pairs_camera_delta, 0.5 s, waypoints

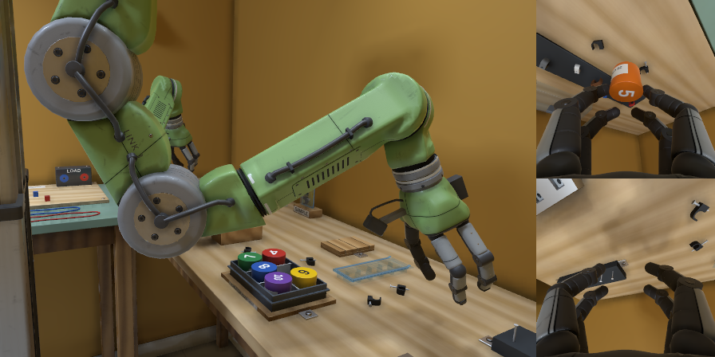R 260 137 568, 40 89 24, -17 -18 97, 55, tips 19 -36 147, 18 35 147, -18 35 146, -18 -35 146. L -268 -32 1276, 7 84 54, -93 -14 34, 41, tips 18 29 147, 18 -28 147, -18 -16 144, -18 16 144. Base. Camera 333, 4 -98 -19

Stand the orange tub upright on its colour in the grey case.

R: position x=+0 y=+0 z=+0 rotation rx=+0.1 ry=+0.0 rz=+0.0 grip=+1 thumb thumb_x=+0 thumb_y=+0 thumb_z=+0 index index_x=+0 index_y=+0 index_z=+0 middle middle_x=+0 middle_y=+0 middle_z=+0 ring ring_x=+0 ring_y=+1 ring_z=+0 | L: position x=+84 y=+24 z=-103 rotation rx=-4.4 ry=+16.7 rz=+4.4 grip=-16 thumb thumb_x=+0 thumb_y=-11 thumb_z=-3 index index_x=+0 index_y=+16 index_z=-4 middle middle_x=+0 middle_y=+4 middle_z=-1 ring ring_x=+0 ring_y=-4 ring_z=-1 | base forward=+0 left=+0 turn_left=+0.0
